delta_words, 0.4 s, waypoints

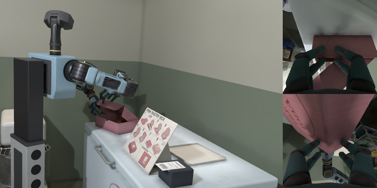R -213 417 2078, -39 83 40, -73 -1 -69, 49, tips 19 -32 131, 19 33 131, -19 32 131, -19 -32 131. L -256 536 2149, 50 70 -52, 72 0 69, 23, tips 18 20 131, 19 -20 131, -19 -19 131, -19 20 131. Base. Camera 612, 1 17 99, 100 -6 0

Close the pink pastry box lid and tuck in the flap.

R right 4 down 25 away 3 tipaway 12 tipright 12 close 1t500500500i500499501m500501500r500500500 L right 1 down 6 near 1 tipleft 1 open 1m500500501r500501501 B500500500
